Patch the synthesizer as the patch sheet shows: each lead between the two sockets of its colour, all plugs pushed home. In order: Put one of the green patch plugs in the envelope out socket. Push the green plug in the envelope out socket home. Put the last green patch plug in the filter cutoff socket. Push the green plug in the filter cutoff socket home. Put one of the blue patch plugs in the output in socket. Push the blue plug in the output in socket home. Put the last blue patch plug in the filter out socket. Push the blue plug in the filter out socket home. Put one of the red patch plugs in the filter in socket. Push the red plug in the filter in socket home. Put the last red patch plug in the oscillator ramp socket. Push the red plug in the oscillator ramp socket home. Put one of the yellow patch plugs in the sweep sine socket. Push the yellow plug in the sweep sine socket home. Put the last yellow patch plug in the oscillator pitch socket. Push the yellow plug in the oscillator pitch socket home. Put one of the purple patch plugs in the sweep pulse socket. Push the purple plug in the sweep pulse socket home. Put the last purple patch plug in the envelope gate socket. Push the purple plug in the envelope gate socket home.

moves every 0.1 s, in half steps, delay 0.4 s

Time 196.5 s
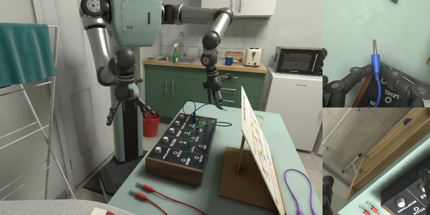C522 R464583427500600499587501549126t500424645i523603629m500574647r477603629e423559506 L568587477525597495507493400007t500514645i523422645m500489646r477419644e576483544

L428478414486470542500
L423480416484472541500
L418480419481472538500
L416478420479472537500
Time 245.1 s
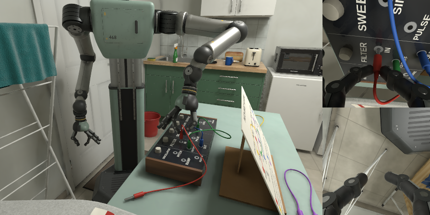C522 R376665508497599486599505516024t500478645i523602629m500520647r477602629e373546583 L517595421482589459594503466007t500514644i523419644m500489646r477413641e581502498

L498524506
L498528506
L497528503
L498522506
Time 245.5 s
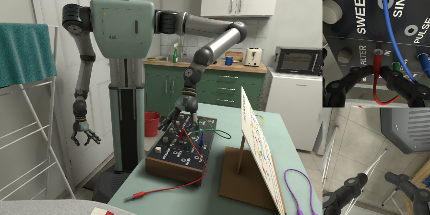C522 R376665508497599486599505516024t500478645i523602629m500520647r477602629e373546582 L517596421482589458594503466007t500514643i523422645m500489646r477413641e581502498

L498520506
L498526506
hold
hold
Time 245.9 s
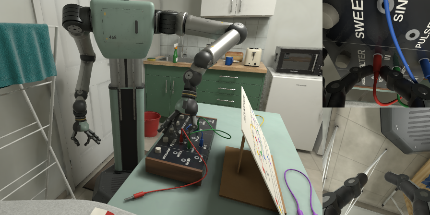C522 R376665508497599486599505516024t500478645i523602629m500520647r477602629e373546582 L518599421481589458594503466006t500513643i523422645m500489646r477413641e581504498

L497514508t500473485m500542471
L497506508t500480490i500494497m500532480r500496497
L497506508t500496498i500486492m500510495r500493495
Lt500507501i500477485m500493500r500486489
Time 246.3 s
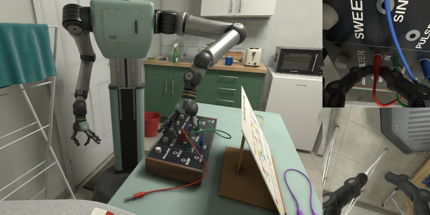C522 R376665508497599486599505516024t500478645i523602629m500520647r477602629e373546582 L518599421481589458594503466006t500513643i523422645m500489646r477413641e581504498

Lt500509502m500490501r500487490
Lt500509502i500488491m500489502
Lm500493501
Lt500502500m500498500
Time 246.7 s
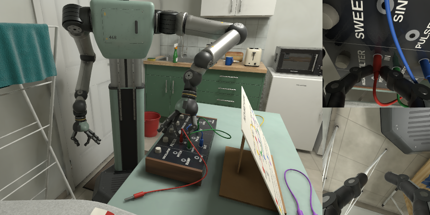C522 R376665508497599486599505516024t500478645i523602629m500520647r477602629e373546582 L518599421481589459594504466008t500514643i523417643m500489646r477411639e581504498

hold
Lm500501500
L497498503
L499484508e504488506
